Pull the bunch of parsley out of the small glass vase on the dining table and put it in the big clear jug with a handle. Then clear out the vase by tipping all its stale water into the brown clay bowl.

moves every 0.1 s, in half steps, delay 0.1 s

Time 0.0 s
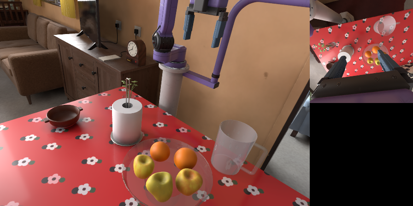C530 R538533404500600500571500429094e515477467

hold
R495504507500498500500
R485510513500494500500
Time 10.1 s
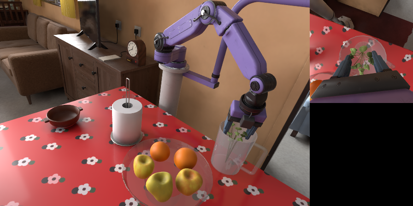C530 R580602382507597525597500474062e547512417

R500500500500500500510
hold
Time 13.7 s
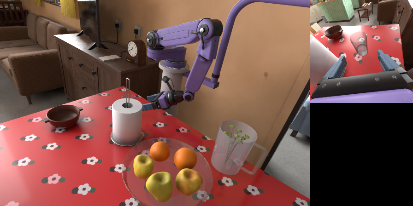C530 R495620449415545528533503594094e550528425

R489506509504492502500
hold
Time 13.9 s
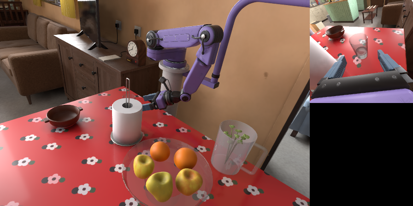C530 R492622452413542524527500596094e551532427

R500500500
hold
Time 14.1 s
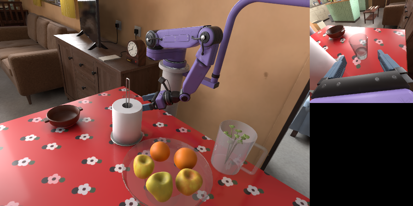C530 R492622452412542523526500597094e552532427

R498500500
R490504503
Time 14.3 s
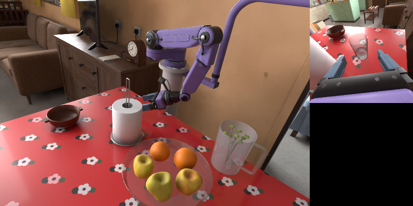C530 R492622452412542523526500597094e552532427

R478510506
R459520510
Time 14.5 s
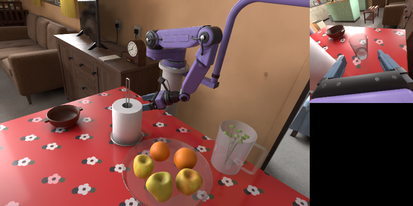C530 R491622452413542523526500597094e551532427

R443528513500500500494
R437532516
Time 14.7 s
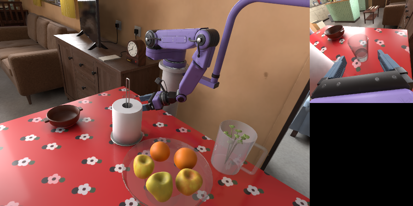C530 R487624453412542524526500597094e547535425

R441528515500500500481
R457520512
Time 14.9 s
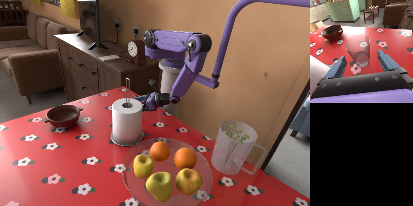C530 R480628455412542524526499597094e541540423

R474514506
R488506503
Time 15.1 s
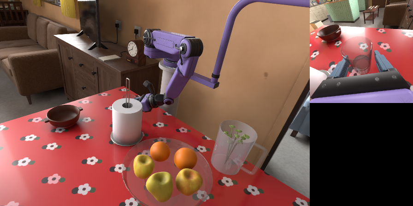C530 R475630457413542524526499596075e535543422

hold
R500500500
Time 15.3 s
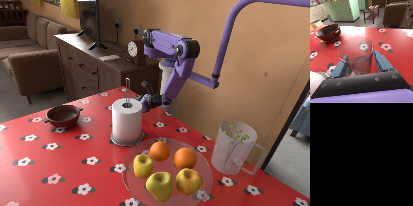C530 R473631457413542524526500597075e533544422

R500500500500500500469
hold
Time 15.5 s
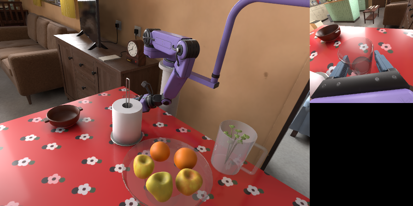C530 R473631457412542524526500597075e533544422

hold
hold
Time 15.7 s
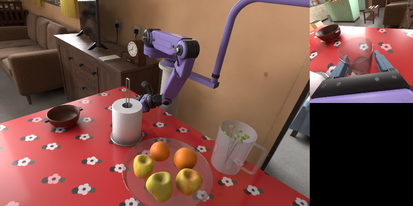C530 R473631457412542524526500597075e533544422

hold
hold
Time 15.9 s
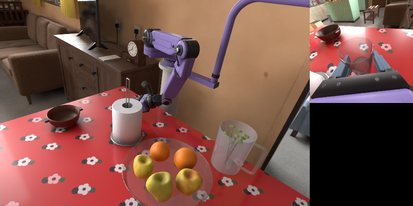C530 R473631457412542524526500597060e533544422

hold
hold
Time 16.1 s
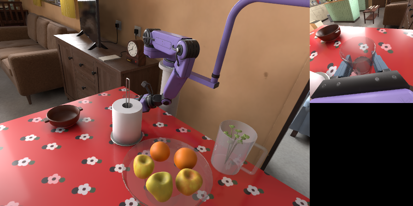C530 R473631457412542524526500597060e533544422

R500490500
R500478500
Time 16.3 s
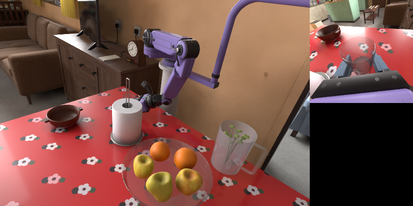C530 R473631457412542524526500597060e533544422

R498456500
R492442501502498498500
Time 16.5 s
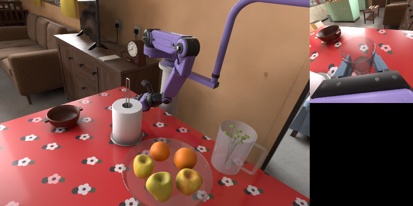C530 R473629457413542524526500597060e533541422

R468452505509494493500
R440474507517490488500
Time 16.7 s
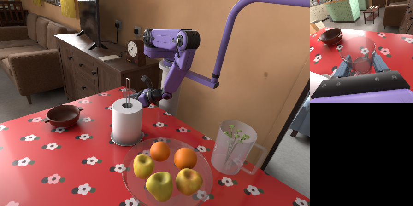C530 R472623457413543523525499597060e531534423

R418490507521488486500
R406498502521486486500
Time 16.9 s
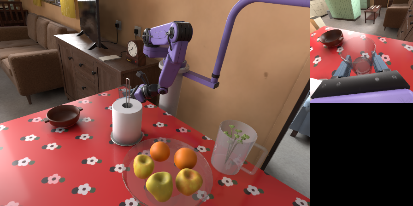C530 R466619458414546523522492597060e521530423

R403494494519488486500
R402486484517490486500
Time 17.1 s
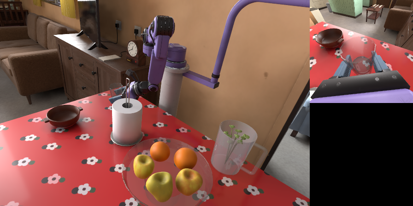C530 R456619458416549523516482597060e505527425

R403484474515488489500
R405488468515488489500
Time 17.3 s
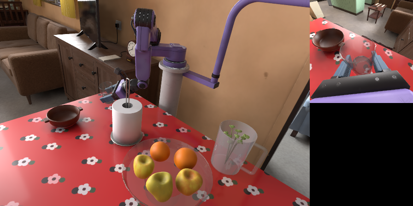C530 R445618457418552524512475596060e489522430

R405490464517488488500
R408490462517488488500
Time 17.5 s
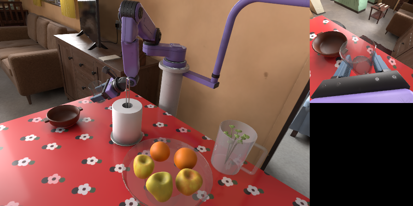C530 R434617454419554523506469595060e478518435

R421492465515490489500
R435494468511492491500
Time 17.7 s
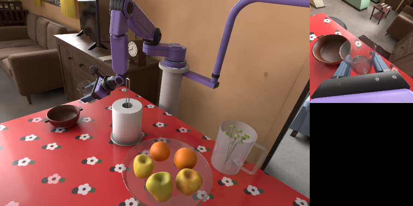C530 R424616450421557524501463593060e470516440

R456496476508494495500
R473496486504496498500
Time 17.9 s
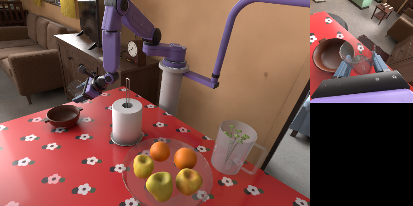C530 R417615447423559524497458591060e466515442

R487498493
hold
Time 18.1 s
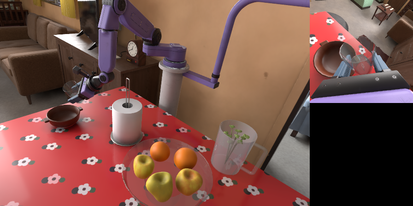C530 R413615446423559524495457590060e464515443

R500500498
hold
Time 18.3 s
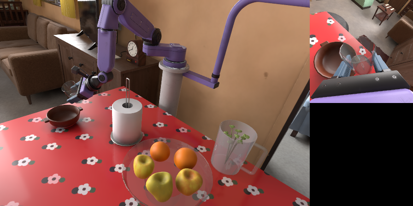C530 R413615445423559524495457590060e464515443

hold
hold
